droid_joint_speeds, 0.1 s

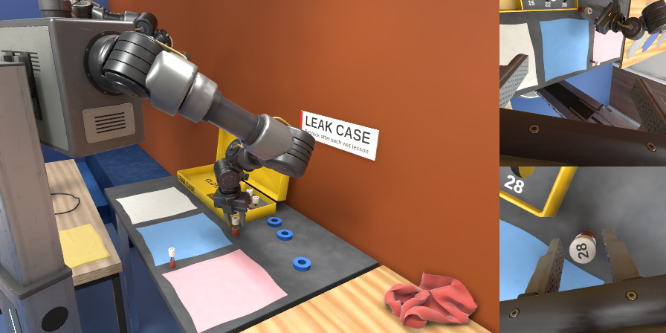R joints 53 36 -92 107 -52 -48 122, 447 -185 853, 32 11 -94, 34 -94 0, 42. L joints 117 40 -117 95 -44 48 131, 536 176 1256, -16 -63 -76, -47 -63 62, 110. Torso joints 891. Base. Camera -350 -877 1427, 74 59 -34, 63 -78 1

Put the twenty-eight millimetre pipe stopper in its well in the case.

[0.00, 0.01, -0.01, -0.02, 0.06, 0.05, -0.14, 0.67, 0.00, 0.00, 0.00, 0.00, 0.00, 0.00, 0.00, 0.00, 0.000, 0.000, 0.000, 0.00]
